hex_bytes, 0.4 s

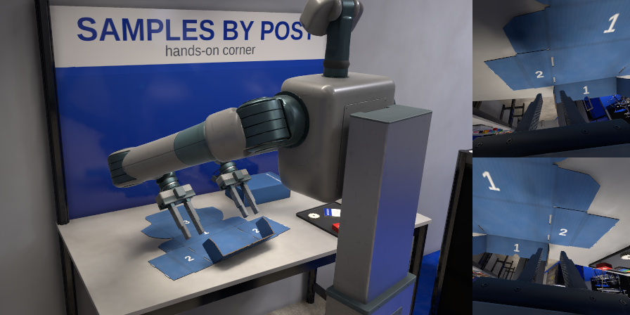R 72 704 1551, 47 70 -54, 75 1 66, 44. L -123 703 1371, 50 70 -51, 72 -1 69, 44. Base. Camera 1589, 1 30 95, 100 -3 0

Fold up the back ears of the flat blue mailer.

A0C9536DC871BA67D9A7FA136AB6DD783BA4827A76800800800
